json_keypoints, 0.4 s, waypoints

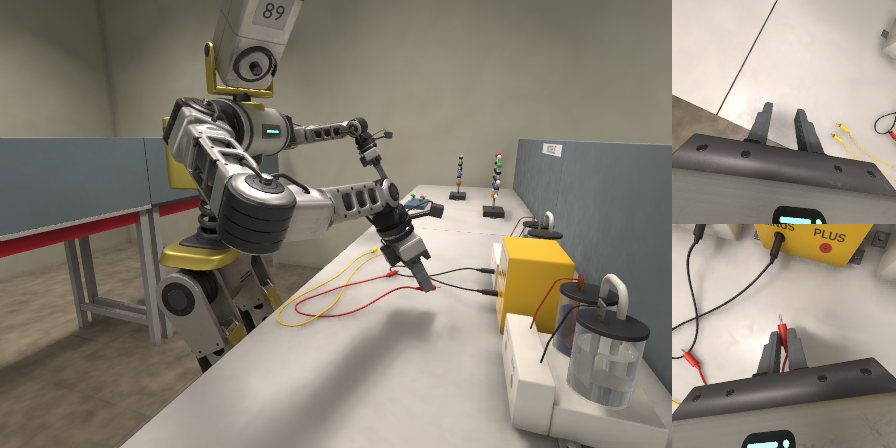R 476 -128 60, 46 18 -87, 36 -93 -1, 11. L 359 452 201, 50 4 -86, 9 -100 0, 32. Base. Camera 426 -839 350, -18 95 -23, 98 19 0
{"right": {"points": [420.1, -149.9, 164.1, 470.0, -113.2, 60.2, 481.2, -142.2, 59.9]}, "left": {"points": [298.5, 446.9, 304.2, 361.3, 426.6, 200.7, 356.4, 478.0, 200.5]}, "base": [0.0, 0.0, 0.000]}

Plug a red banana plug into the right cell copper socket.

{"right": {"points": [464.2, -261.6, 156.2, 524.8, -258.9, 52.1, 522.0, -279.2, 52.0]}, "left": {"points": [298.5, 446.8, 304.2, 361.3, 426.6, 200.7, 356.3, 478.0, 200.6]}, "base": [0.2, -0.1, 0.000]}
